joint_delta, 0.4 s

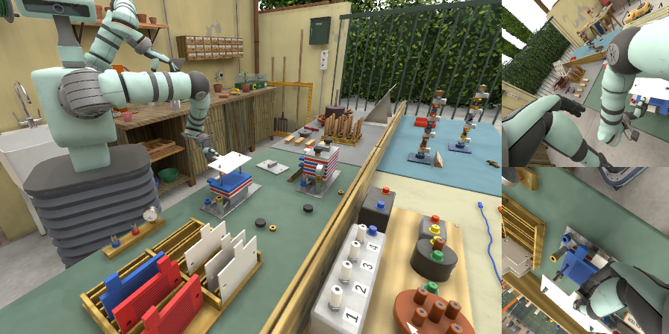R joints 96 16 -120 90 -145 131 127, 404 -189 166, 19 -97 15, 7 -14 -99, 2, tips 12 31 104, 17 46 105, 5 46 105. L joints 146 38 -85 120 -104 96 -97, 283 -46 452, -1 1 -100, -100 -3 1, 81, tips 13 10 103, 18 -89 104, 3 -90 105. Torso joints 317. Base. Camera 106 -1010 537, 43 79 -44, 87 -49 -3

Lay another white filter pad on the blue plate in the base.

R449489501458499451519498t500507498i500499500m499498500 L500499500500500500501500 B500500500
